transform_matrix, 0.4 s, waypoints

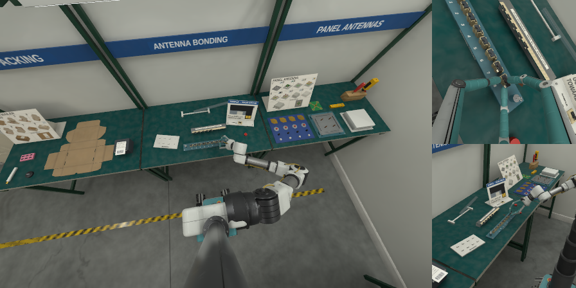R 548 -142 54, 57 32 -76, 56 -82 8, 15, tips 0 -14 199, 12 7 199, -12 7 199. Base. Camera 37 -18 1160, 41 -6 -91, -16 -99 0
matrix: 0.599 0.562 0.570 0.548 0.470 -0.823 0.318 -0.142 0.648 0.078 -0.758 0.054; gripper: 0.015; thumb: 0.000 -0.014 0.199; index: 0.012 0.007 0.199; middle: -0.012 0.007 0.199
base: 0.000 0.000 0.000

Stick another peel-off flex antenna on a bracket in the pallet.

matrix: 0.602 0.607 0.518 0.551 0.502 -0.793 0.346 -0.140 0.620 0.052 -0.783 0.058
